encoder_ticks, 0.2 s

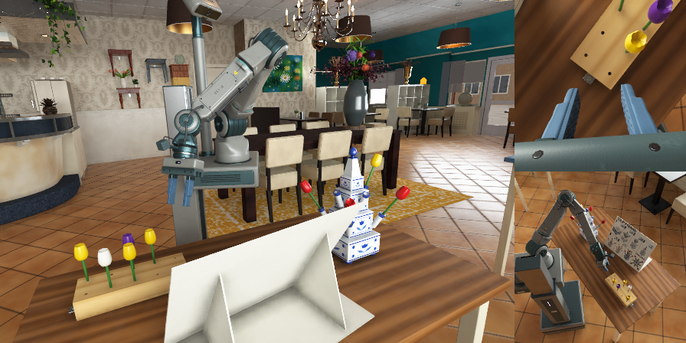R joints 50 48 -66 127 -93 -37 -64, -53 -456 219, -14 -33 -94, -93 37 1, 42. Torso joints 587. Base. Camera 184 -1215 487, -2 97 -24, 100 1 -4
2616,2591,1298,3496,989,1626,1322,42,587,0,0,2048

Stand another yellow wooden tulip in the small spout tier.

2703,2658,1321,3414,990,1602,1386,42,586,0,0,2048
